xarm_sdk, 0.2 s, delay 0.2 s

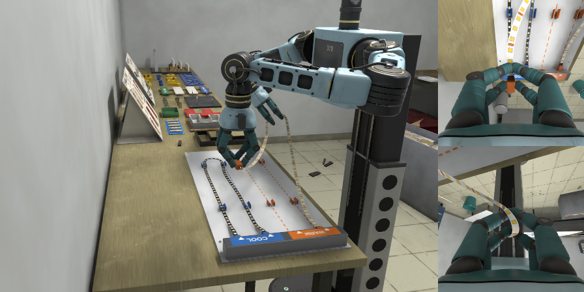R 237 -106 167, -62 16 -77, -26 -97 0, 0, tips 18 -3 130, 19 6 131, -19 2 130, -19 -7 130. L 494 330 196, 1 0 -100, -100 0 -1, 0, tips 19 6 127, 19 -3 126, -19 -12 130, -19 13 130. Base. Camera 714 1181 542, -19 -92 -33, -98 20 1
right.set_servo_cartesian([236.9, -106.4, 166.8, 179.9, 39.9, -15.0])
right.set_gripper_position(0)
right.move_thumb(18.4, -2.8, 129.7)
right.move_index(18.6, 6.0, 130.8)
right.move_middle(-18.6, 2.4, 129.9)
right.move_ring(-18.6, -6.7, 129.8)
left.set_servo_cartesian([494.5, 329.9, 196.2, -179.7, -0.1, -89.8])
left.set_gripper_position(0)
left.move_thumb(18.8, 6.4, 127.0)
left.move_index(18.6, -3.4, 126.2)
left.move_middle(-18.6, -12.5, 129.7)
left.move_ring(-18.6, 12.5, 129.8)
base.move(0.0, 0.0, 0.0)

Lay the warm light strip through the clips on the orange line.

right.set_servo_cartesian([272.4, -123.8, 167.2, 180.9, 31.6, -8.0])
right.move_thumb(18.4, 25.5, 110.1)
right.move_index(18.6, -35.5, 94.8)
right.move_middle(-18.6, -36.3, 95.4)
right.move_ring(-18.6, 32.8, 97.0)
left.set_servo_cartesian([437.3, 330.3, 165.4, -179.7, -0.1, -89.8])
left.move_thumb(18.7, -14.4, 113.7)
left.move_index(18.6, 25.4, 102.6)
left.move_middle(-18.6, 27.1, 100.0)
left.move_ring(-18.6, -28.4, 98.8)
